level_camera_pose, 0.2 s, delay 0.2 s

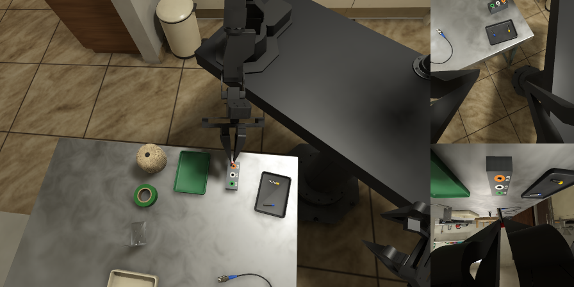R -26 588 191, -5 47 -88, 98 18 4, 5. L 242 514 16, -43 87 25, 71 15 69, 66. Camera 676, -11 92 37, 99 12 0
R493647298495547412598518504005 L561628254457587525571515569066

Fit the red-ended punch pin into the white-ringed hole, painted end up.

R492651299489552415599497486001
